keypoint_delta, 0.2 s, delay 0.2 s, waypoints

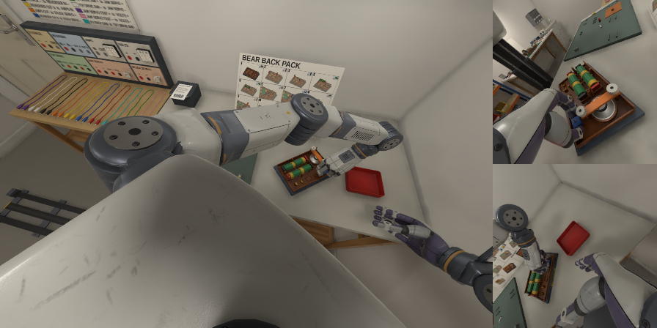R 381 484 101, -74 41 53, 66 60 45, 96, tips 15 -12 123, 21 106 124, 4 106 125, -13 107 122, -28 104 102. L 321 597 310, -4 100 3, 92 3 38, 20, tips 15 -29 124, 23 -65 125, 6 -64 124, -10 -43 56, -22 -41 51. Base. Head 47 60. Camera 630, 0 87 49, 100 0 0

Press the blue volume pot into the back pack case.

R500500501t500500500i500500500r500500500l500500500 L499497501507501500498501496t500502500i501498501m500497501r500501504l500502505 B500500500
